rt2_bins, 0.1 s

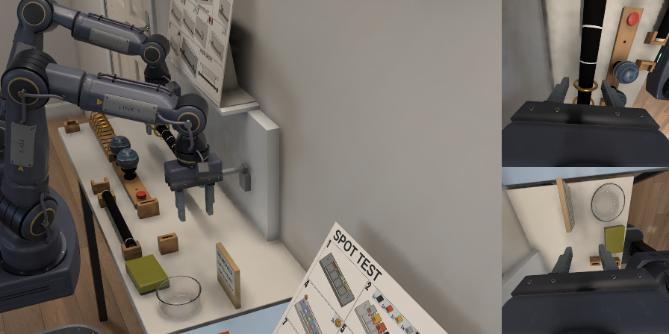R 392 -407 180, -1 0 -100, -100 -1 1, 50. L 461 98 149, 0 1 -100, -100 -2 0, 62. Base. Camera 32 -1609 954, 33 82 -47, 92 -38 -2

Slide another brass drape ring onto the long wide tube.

0 128 128 128 128 128 128 138 128 128 128 128 128 128 111 128 128 128
